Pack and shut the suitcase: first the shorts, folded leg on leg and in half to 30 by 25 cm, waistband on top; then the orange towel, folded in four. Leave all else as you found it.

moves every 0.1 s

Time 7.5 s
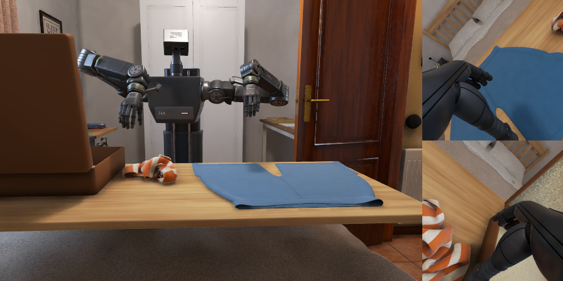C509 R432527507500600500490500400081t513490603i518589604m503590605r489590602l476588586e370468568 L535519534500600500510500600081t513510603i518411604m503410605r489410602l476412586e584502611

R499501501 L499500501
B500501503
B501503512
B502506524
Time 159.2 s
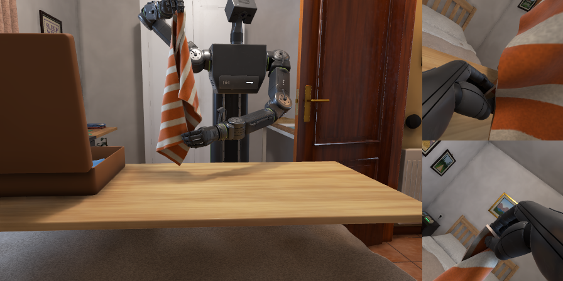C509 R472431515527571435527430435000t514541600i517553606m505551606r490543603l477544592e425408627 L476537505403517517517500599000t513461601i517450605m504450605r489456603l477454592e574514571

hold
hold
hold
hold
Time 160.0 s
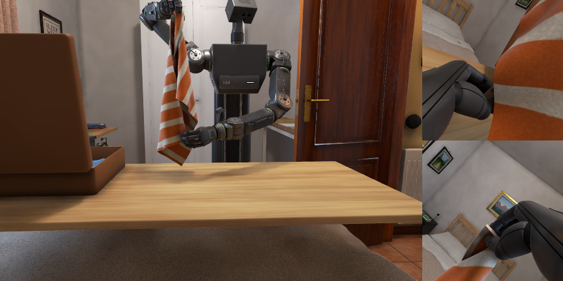C509 R470431515526571435527430434000t514541600i517553606m505551607r490543603l477544592e426408628 L475537506403518518518500598000t513461601i517450605m504450605r489456603l477454592e574514570

hold
hold
hold
L501497501500501500500
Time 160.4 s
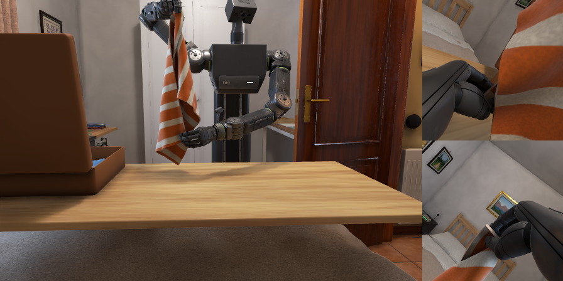C509 R470431515526571435526429434000t514541600i517553606m505551607r490543603l477544592e426408628 L474537506403518518518500598000t513461601i517450605m504450605r489456603l477454592e574514570

L500492501499503499500
L500484502498506498500
L500475504497509496500
L501466508496513494500e520468473
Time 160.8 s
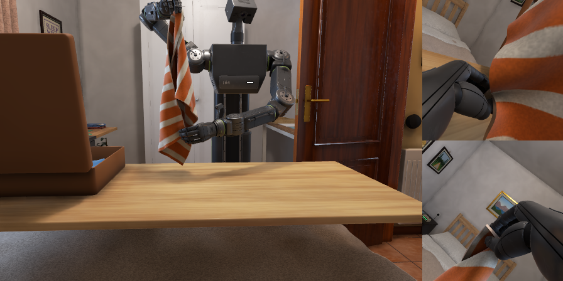C509 R470431515526571435526429434000t514541600i517553606m505551607r490543603l477544592e426408628 L474533506404519522522501598000t513461601i517450605m504450605r489456603l477454592e577510566

L503455515493519491500e524460470
L508447524488525487500t505471481e528457471
L519446533483528483500e536457475
L534456536478524480500e547459481
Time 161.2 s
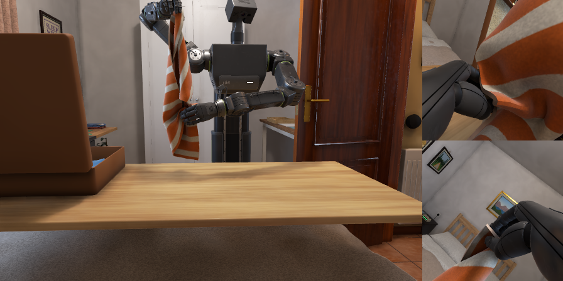C509 R470431515526571435526429434000t514541600i517553606m505551607r490543603l477544592e426408628 L475518512414532539543506590000t513461602i516450605m504450605r489456603l477454592e586497557

L547469530477513480500l500501500e557457487
L552481519478502482500e558453492
L547487510482495486500e550453496
L540491504486491490500e539462500
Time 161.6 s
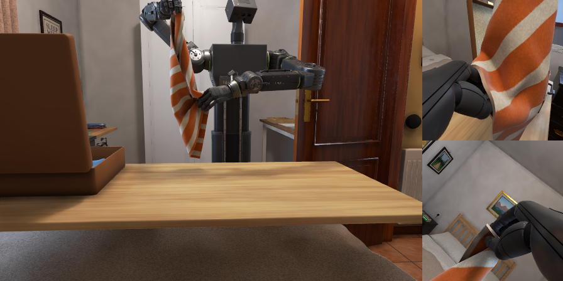C509 R470431515527571435526429434000t514541600i517553606m505551607r490543603l477544592e426408628 L492509521431563535557517581000t513461602i516450605m504450605r489456603l477455592e605482553

L535492501489489491500e533473504
L536491498490486491500e530476506
L542487494490481488500e531469507
L552481490489474486500e530452507
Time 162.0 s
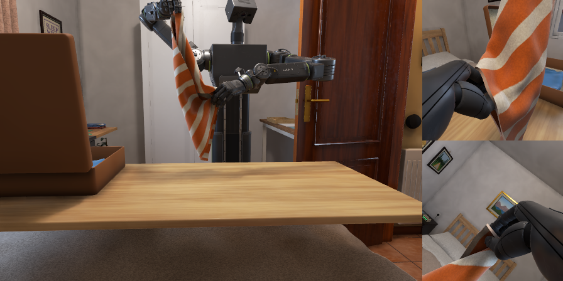C509 R470431515527571435526429434000t514541600i517553606m505551607r490543603l477544592e426408628 L505506519435574516546522586000t513461602i516450605m504450605r489456603l477455592e616475555

Re501499499 L558472487488469484500e526436507
L559465486489468484500i500524489e519425509
L554462487491470484500m500511495e509424510
L547462489494474485500e503429512
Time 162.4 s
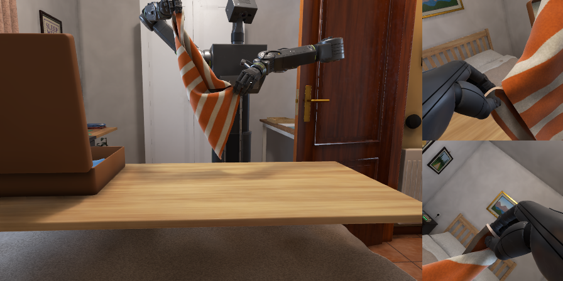C509 R470431516527571435526429434000t514541600i517553606m505551607r490543603l477544592e426408628 L524496514449584484517528594000t513461602i517449606m504450605r489456603l477455592e624454558

L540465492496478487500e499436514
L532468496498483489500r500501500e497447514
L525474498499487491500m501511495e495457513
L518479500500491493500e496468511
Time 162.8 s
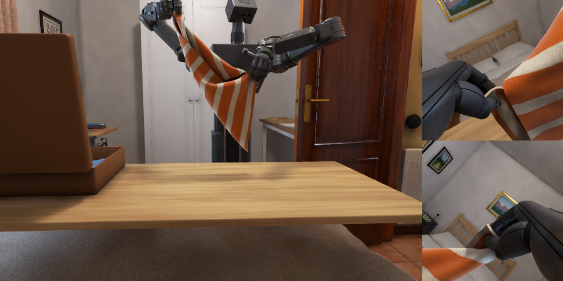C509 R470431515527571435526429434000t514541600i517553606m505551607r490543603l477544592e426408628 L536485511465589471500531595000t513460602i517449606m503450605r489457603l477455592e624436562

L512487501500494495500e497476509
L507493502
hold
L502500501
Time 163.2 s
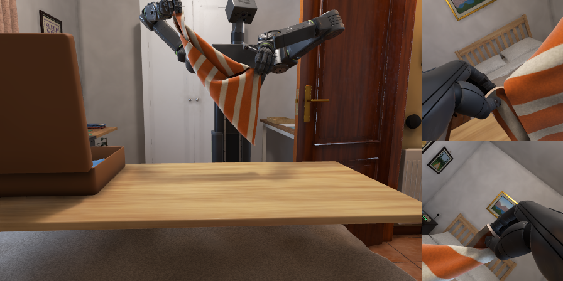C509 R470431515526571435526429434000t514541600i517553606m505551607r490543603l477544592e426408628 L539481511470590469496531595000t513460602i517449606m503450605r489457603l477455592e623431564

hold
hold
hold
hold
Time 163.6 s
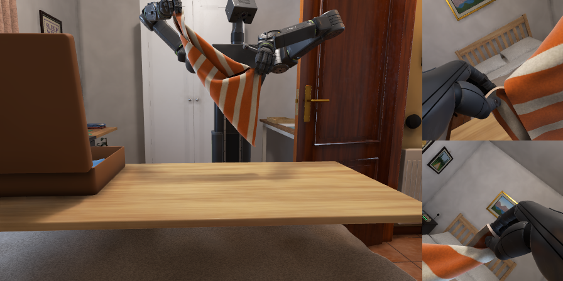C509 R470431515526571435526429434000t514541600i517553606m505551607r490543603l477544592e426408628 L540481510470590469496531595000t513460602i517449606m503450605r489457603l477455592e623431564

hold
hold
hold
hold
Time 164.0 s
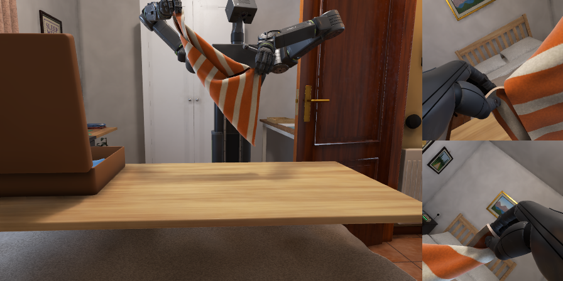C509 R470431515526571435526429434000t514541600i517553606m505551607r490543603l477544592e426408628 L540481510470590469496531595000t513460602i517449606m503450605r489457603l477455592e623431564

hold
hold
hold
hold
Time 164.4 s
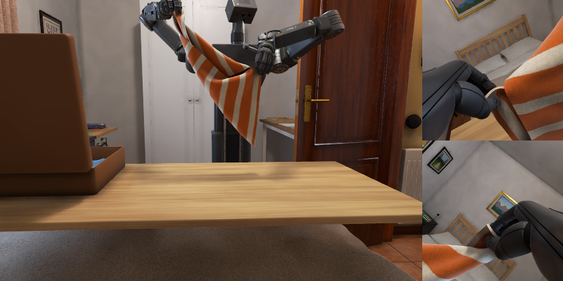C509 R470431515526571435526429434000t514541600i517553606m505551607r490543603l477544592e426408628 L540481510470590470496531595000t513460602i517449606m503450605r489457603l477455592e623431564

hold
hold
hold
hold
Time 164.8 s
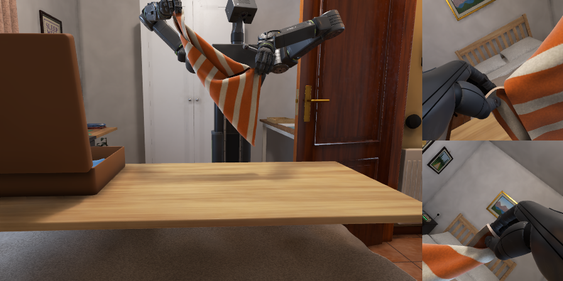C509 R470431515526571435526429434000t514541600i517553606m505551607r490543603l477544592e426408628 L540481510470590470496531595000t513460602i517449606m503450605r489457603l477455592e623431564

hold
hold
hold
hold
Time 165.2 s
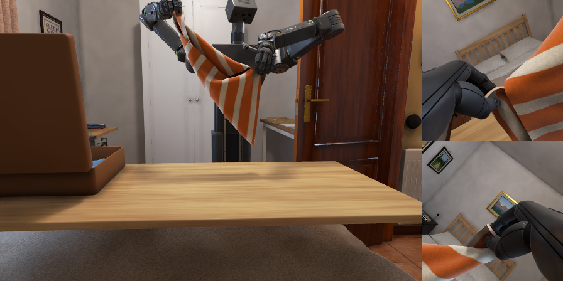C509 R470431515526571435526429434000t514541600i517553606m505551607r490543603l477544592e426408628 L540481510470590470496531595000t513460602i517449606m503450605r489457603l477455592e623431564

hold
hold
hold
R500502502499499501500
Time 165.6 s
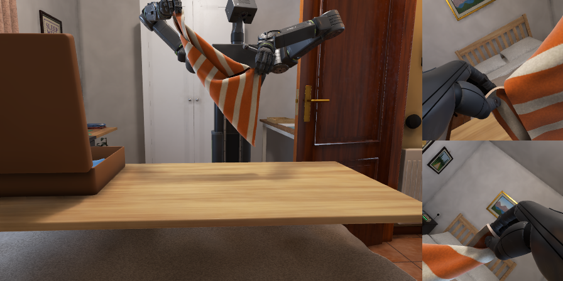C509 R470431515526571435526429434000t514541600i517553606m505551607r490543603l477544592e426408628 L540481510470590470496531595000t513460602i517449606m503450605r489457603l477455592e623431564

R499504502499498503500 L502500502
R499506501498497504500 L502500502500500499500
R498507501498497505500 L502500501
R498507501498496505500 L503501501
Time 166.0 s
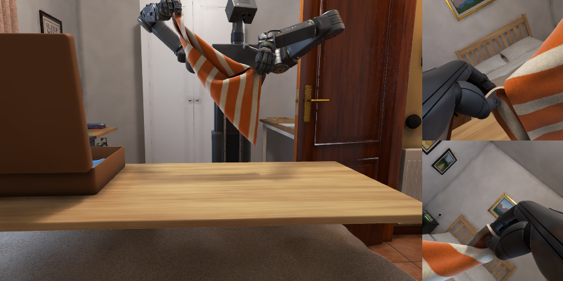C509 R470432515526571434530430436000t514541600i517553606m505551607r490543603l477544592e424410627 L540481511470591470496531595000t513460602i517449606m503450605r489457603l477455592e623430565

R497507501498496506500 L503501501
R497508501498496506500 L504501502
R497508501498496506500
R497509501498495506500 L504500502
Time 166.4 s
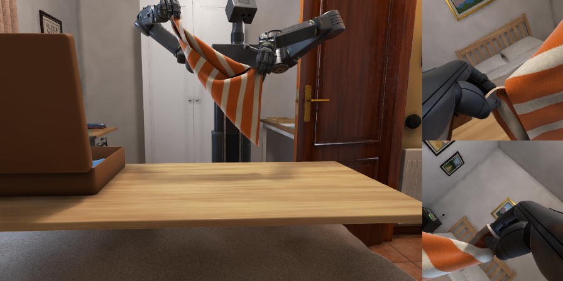C509 R468435515524571434539431439000t514541600i517553606m505551607r490543603l477544592e420415626 L541481511471591470496531595000t513460602i517449606m503450605r489457603l477455592e624431565

R497510501497495507500 L504500501500500499500
R497510501497495507500 L504500501
R497511501497495508500 L504501501
R497512501497494508500 L504501502
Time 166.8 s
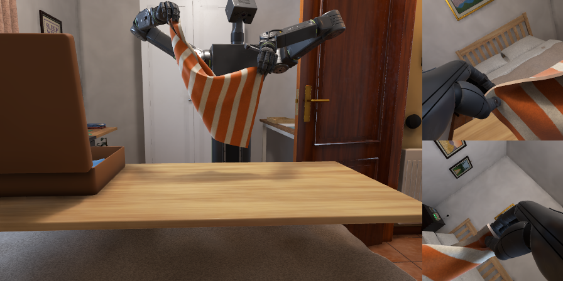C509 R467438515522571433548432444000t514541600i517553606m505551606r490543603l477544592e415422625 L542481510472591470497531595000t513460602i517449606m503450605r489457603l477455592e625430566

R497512501497494508500e484528491 L505501502
R497512501497494508500e484531490 L505501502500499499500
R497512500497494509500e487527490 L505501501
R497513500497493509500e489526489 L505500501
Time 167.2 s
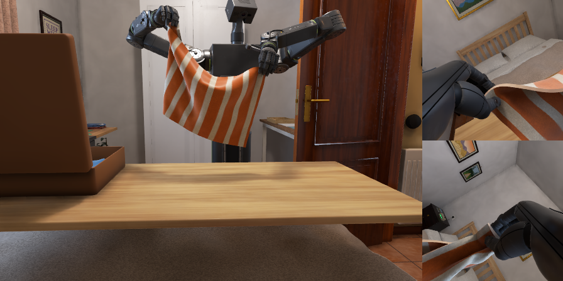C509 R465442515520571432558436450000t515541600i517553606m505550606r490543603l477544592e410432622 L543481511473591470496531595000t513460602i517449606m503450605r489457603l477455592e625430566

R498514500497493510500e490526489 L505500502
R499514501496492510500e491526490 L506500502
R498514501496492512500e493524489 L505501502500500499500
R498514500496490513500 L506501502
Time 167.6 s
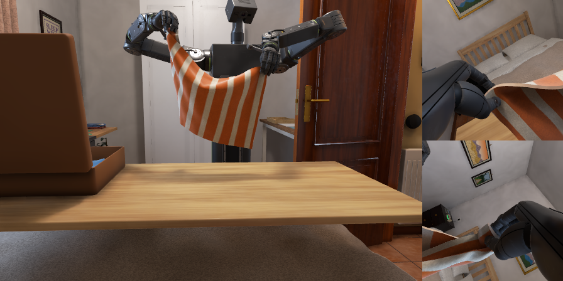C509 R465447514518570431570441459000t515541600i517553606m505550606r490543603l477544592e407441619 L545481511473591470496531595000t513460602i517449606m503450605r489457603l477455592e627430567

R498515500496489515500 L505501502
R499516500496487517500 L506501501
R499517500496486518500 L506501501500500499500
R499517499496486518500 L507500501
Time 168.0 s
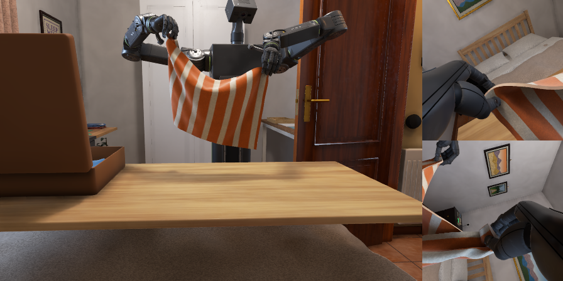C509 R464452513515570430585454472000t515541600i517553606m505550606r490543603l477544592e405448614 L546481511474592470497531595000t513460602i517449606m503450605r489457603l477455592e628430568

R499517499496486517500 L507500502
R499518499495486518500 L506500502
R499518499495486518500 L506501502500499499500
R499518499496486518500 L506501502
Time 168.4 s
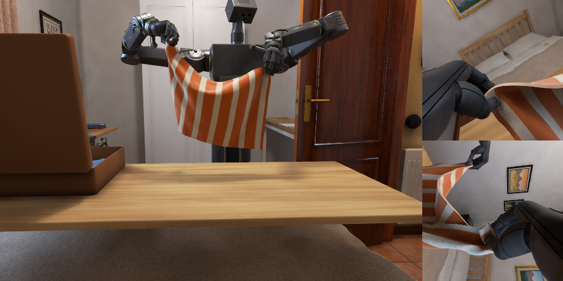C509 R463458512512569429595472489000t516542600i517553606m505549606r490543603l477544592e405453609 L548481511475592470497531595000t513460602i517449606m503450605r489457603l477455592e629430569

R499518499496486518500 L507501502
R500518499496486518500 L507501501
R500517499495486518500 L507501501500500499500
R500517499496486518500 L507501502
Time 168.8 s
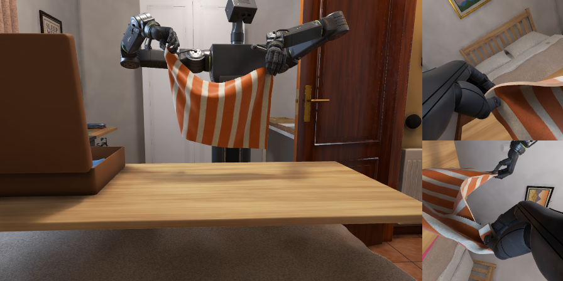C509 R462464511510568427600493507000t516542600i517553606m505549606r490543603l477544592e405458603 L550481511476592470496530595000t513460602i517449606m503450605r489457603l477455592e630431569

R500516500496486518500 L507501502
R500516500496486518500 L507501502500499499500
R500515500496487518500 L508502502
R500514500496487518500 L508502502500499498500e502495504
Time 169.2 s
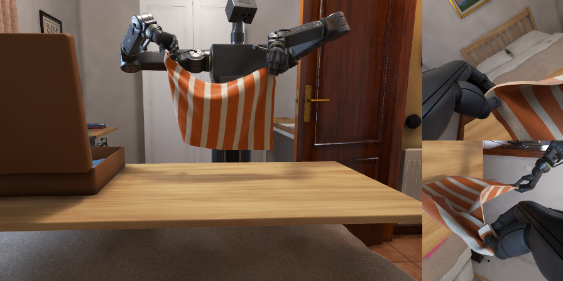C509 R462468510508566426597511521000t517542600i517553606m505548606r490543603l477544592e406463597 L552481511477592470496530595000t513460602i517449606m503450605r489457603l477455592e632431570

R500514500497487518500 L508502502e502495505
R500514500497487518500 L507502502
R500514500497488518500e506508483 L507503502500500499500
R500513500497488517500t501525483e506502484 L507503501
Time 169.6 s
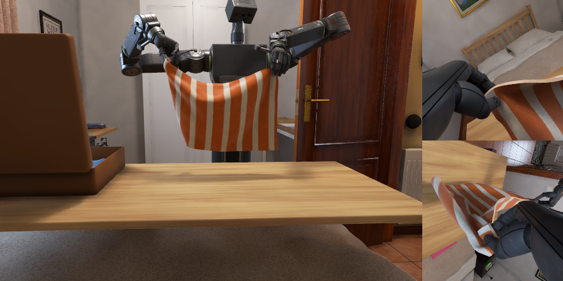C509 R462473509506565424588532535000t517542600i517553606m505548606r490543603l477544592e408466592 L554482511479593469496531595000t513460602i517449606m503450605r489457603l477455592e633430572

R500513501497488517500e504497488 L508503501500500499500
R500512501497488517500e504496488 L508503502500499499500
R500512501497488517500e504498489 L508503502
R500511500498489516500e503495490 L507503502499499499500
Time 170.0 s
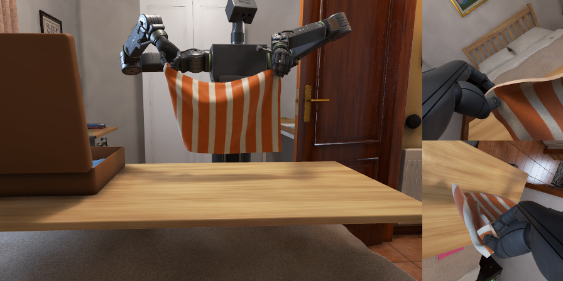C509 R461478509504563422572552546000t518542600i517553606m505548606r490543603l477544592e409465589 L557483511480593469496530595000t513460602i517449606m503450605r489457603l477455592e634431573

R500512500498489515500e502490492 L507503502499500499500
R500511500498489515500e502486494 L507504502500500499500e503499504
R500510501497489515500e502486495 L507504502500500499500e503500504
R499509501497490515500e502486495 L507503502500500499500e502499504
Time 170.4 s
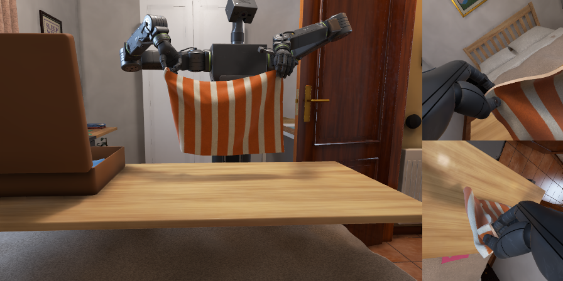C509 R461481508504562422557563552000t518542600i517553606m505548605r490543603l477544592e409462587 L559483511481593469496531595000t513460602i517449606m503450605r489457603l477455592e635431573

R499509501497490514500e502487495 L506503502500500499500e503500503
R500509501498490513500e503488495 L506503501
R500509501498491513500e503489495 L506503501500499499500
R500508501498491512500e503489495 L506503501
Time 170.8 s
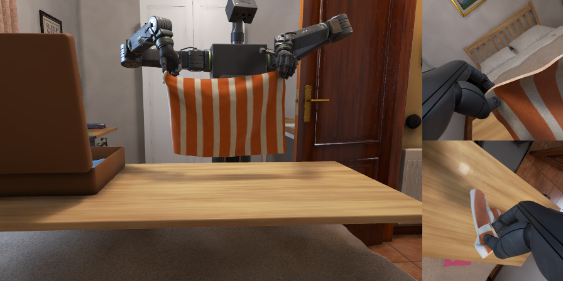C509 R460484508503560420537574556000t518542600i517553606m505547605r490543603l477544592e410458586 L561484511482593469496531595000t513460602i517449606m503450605r489457603l477455592e636432574

R500508501498492512500e503490495 L506503502
R500507501498492511500e503491495 L506503502500500499500
R500507501498493511500e503491495 L506503502
R500506501498493510500e502491497 L505503501
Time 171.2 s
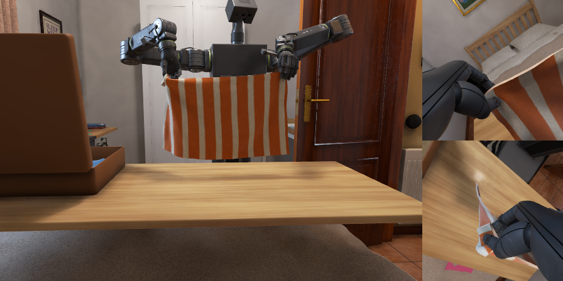C509 R460487508503558419522579557000t518542600i516553606m505547605r490543603l477544592e410455585 L563485511483594469496531595000t513460602i517449606m503450605r489457603l477455592e637432575

R500506501499493509500e503493495 L505503501
R501505501499494508500e503494495
R501504501499495507500e503494495 L504502502500500499500
R501503501499497505500e502494497
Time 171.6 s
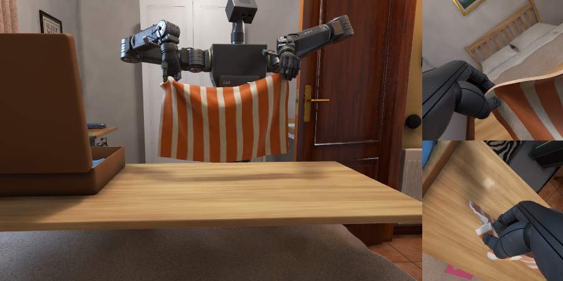C509 R460488508503557418509581558000t519542600i516553606m505547605r490543603l477544592e411453584 L564486511484594469497531595000t513460602i517449606m503450605r489457603l477455592e638433576

R500502501499498503500
hold
hold
hold
